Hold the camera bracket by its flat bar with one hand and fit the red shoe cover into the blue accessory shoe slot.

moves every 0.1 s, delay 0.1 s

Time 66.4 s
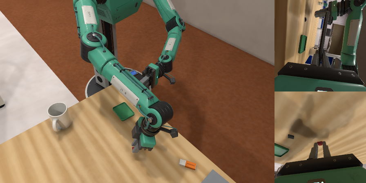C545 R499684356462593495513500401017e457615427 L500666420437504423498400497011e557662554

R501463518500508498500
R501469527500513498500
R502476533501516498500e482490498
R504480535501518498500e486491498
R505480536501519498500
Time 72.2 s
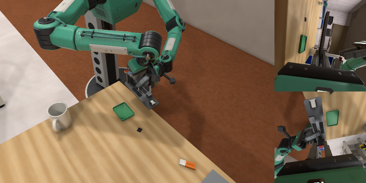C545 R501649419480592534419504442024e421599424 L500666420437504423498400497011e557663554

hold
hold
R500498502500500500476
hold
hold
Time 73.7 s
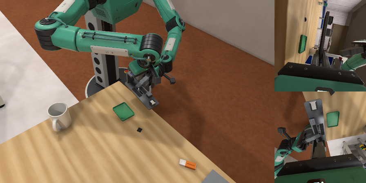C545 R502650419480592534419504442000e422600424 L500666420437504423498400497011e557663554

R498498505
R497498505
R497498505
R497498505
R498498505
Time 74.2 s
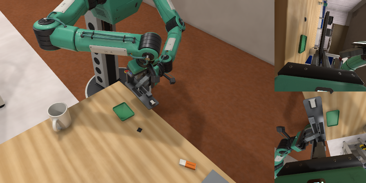C545 R500650420480592534419504442000e421600424 L500666421437504423498400497011e557663554

R498499505
R498499505
R497498505
R497498505
R498498505
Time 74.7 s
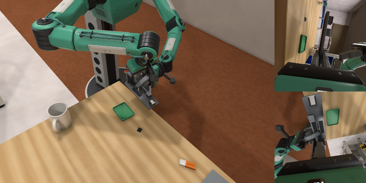C545 R499650421480592534419504442000e419600424 L500666421436503423498400497011e557663554

R499499504
R498499504
R498499504
R500498502 L500498502500500500500
hold
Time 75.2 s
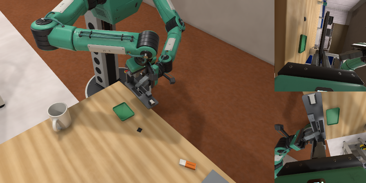C545 R499650422480592534419504442000e419600424 L500666421436503423497400498011e557663554

hold
hold
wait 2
R501499499
R503499496
R505497494
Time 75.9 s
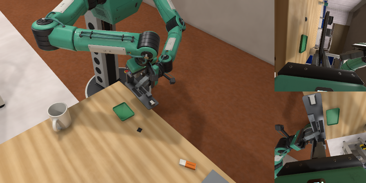C545 R500650421480592534419504442000e419600424 L500667421436505423497400496011e558662554

R505496494
R503496497
hold
L499496502
hold
R500499502499500500511
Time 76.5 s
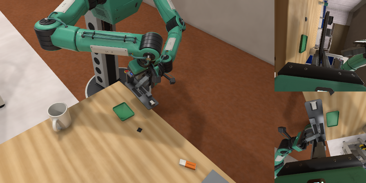C545 R501649419480592534419504442000e422600424 L500667421436505423497400496011e558662554

R501499501497500498500
R502499500493501496525
R503499499489501494500
R504500498487500493520
R504500498486500493500
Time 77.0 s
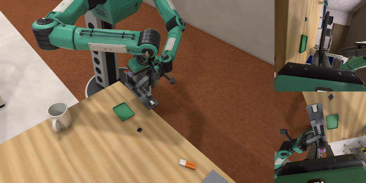C545 R502649418486596526418503442030e419600424 L500667421436505423497400496011e558662554

R504501498486501493519
R503506498487501492500
R501513499488500493509
R500516501490500495500
R500516502493500496500
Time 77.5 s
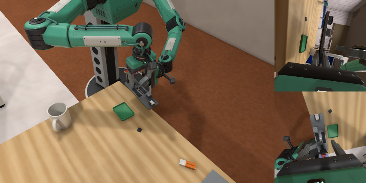C545 R504653416499600502419501442078e412601426 L500667421436505423497400496011e558662554

R500509502
hold
hold
R500510501502500498497
R500522500503500497494e497505501
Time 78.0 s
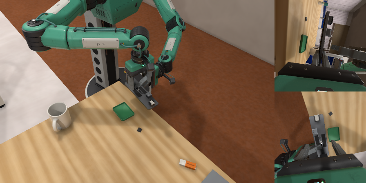C545 R504658416503600496419500442078e410602426 L500667421436505423497400496011e558662554

R499525499503500498500e499505500
R500520500
R500515502500500499500
R500509502
R499503502
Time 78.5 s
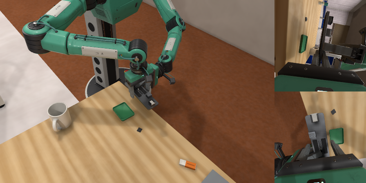C545 R504669416506600500419505442072e409605426 L500667421436505423497400496011e558662554

R500500502500500500497
hold
R500498501500500500460
R499498501499500500460
R499498501499500500460
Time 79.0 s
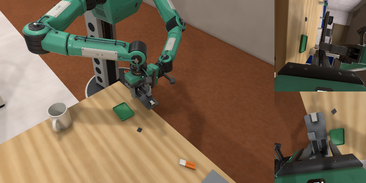C545 R504671416507600500419506442056e409605426 L500667421436505423497400496011e558662554

R499498501500500500490
R500498501500500500490
R500498501499500500490
hold
hold
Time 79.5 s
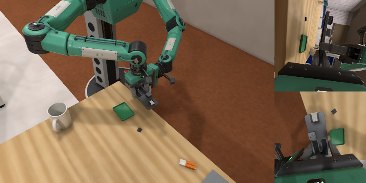C545 R504671416507600500419506442056e409605426 L500667421436504423497400496011e557662554

hold
hold
L500498502500500500500
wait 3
L500497502499500500534
hold
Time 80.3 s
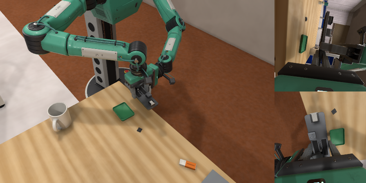C545 R504671416507600500419506442056e408606426 L499667420436505423497400496011e557662554

hold
R500495502
L500500503
R497495499 L505499508
R493495494 L512497516499500500504
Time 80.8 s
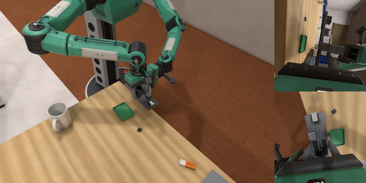C545 R504671415507600499419505442056e408606426 L500666421436504423497400497045e557662554

R489495488 L520496525
R486495484 L525497532500500500506
R483495474 L528497534
R481495463 L528496535499500500505
R480496456499500501500 L524497531
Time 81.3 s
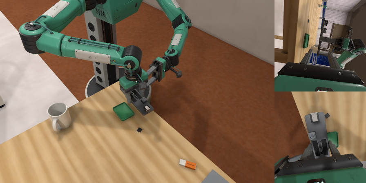C545 R498671407507600500419505442056e404606427 L510666434436504423497400497055e570664567

R481497455 L519498524
R482497456e506498498 L511498515
R482496456499500501500e510497496
R482495455498499501500e511499497
R482496455e514501496
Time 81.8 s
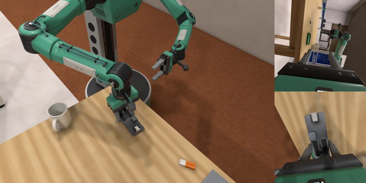C545 R489672381505600499419503441056e405606427 L519665444436504423497400498060e577664577

R483496456
R483496456498500500500
R482496456
R482496456498500501500 L500498502
R485503461
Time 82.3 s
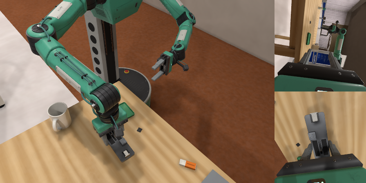C545 R479673355505600497420502440056e413607425 L519665444436503423497400498060e577665577

R489513469499499501500
R493523481
R498528493
R499526500e516513501
R500519503e514509500
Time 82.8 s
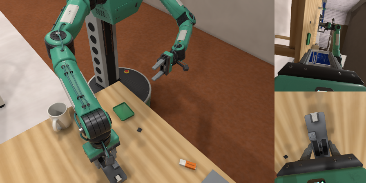C545 R474683340503600496420500439056e427613424 L519665444436503423497400498060e578665577

R500511503
R501505503
R500502503
R500500503
R500498503
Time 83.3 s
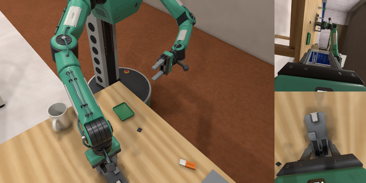C545 R474692340503600496420500439056e430617424 L519665444436503423497400498060e578665577

R500496503
hold
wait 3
R500494503 L500499502
R500493504
hold
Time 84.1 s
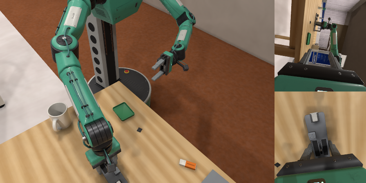C545 R474693340503600496421500439056e430617424 L519665444436503423497400498060e577665577

L500498502
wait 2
R500495502
R500496502
R500498503
R500498503
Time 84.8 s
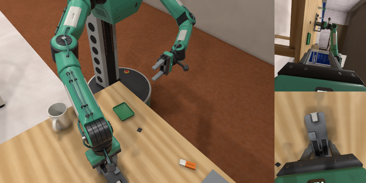C545 R474693340503600496420500439056e430617424 L519665444436503423497400498060e577665577

R500499503
R500498503
hold
hold
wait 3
R500498503500501499515
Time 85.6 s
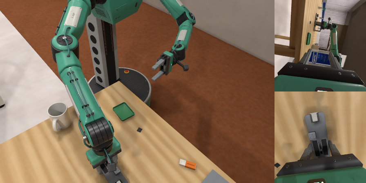C545 R474693340502600495421499439056e430617424 L519665444436503423497400498060e577665577

hold
hold
R499498502
R499493502
R499482502
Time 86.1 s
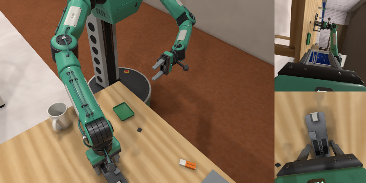C545 R474693340503600495420500440071e430617424 L519665444436503423497400498060e577665577

R499469504500500500506
R498458507
R497452509500500500509
R496450512
R497455513e486482501
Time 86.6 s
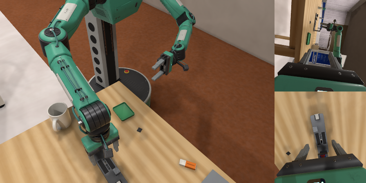C545 R473674343503600495420500440080e422610424 L519665444436503423497400498060e577665577

R497464511
R498476508
R499489504
R500496502501499500503
hold
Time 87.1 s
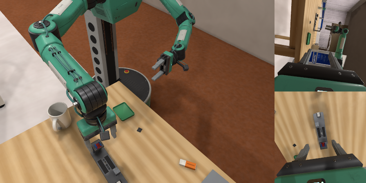C545 R472660346503600495420500440081e415604425 L519665444436503423497400498060e577665577

R500498502500500500500
hold
hold
R500499501
hold
hold
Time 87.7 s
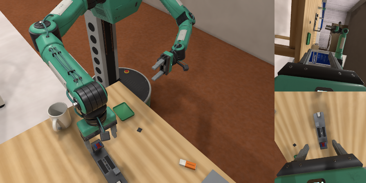C545 R472660346503600496420500440083e416604425 L519665444436503423497400498060e577664577

hold
hold
R500500501
hold
R500500501
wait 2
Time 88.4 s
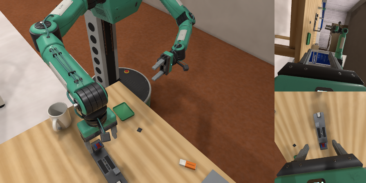C545 R473661346503600496420500440083e416604425 L519665444436503423497400498060e577664577

hold
hold
hold
hold
hold
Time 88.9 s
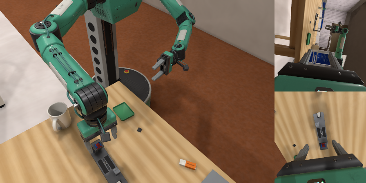C545 R473661346503600496420500440083e416604425 L519665444436503423497400498060e577664577

hold
hold
hold
hold
hold
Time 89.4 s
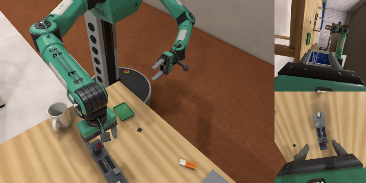C545 R473661346503600496420500440083e416604425 L519665444436503423497400498060e577664577

done
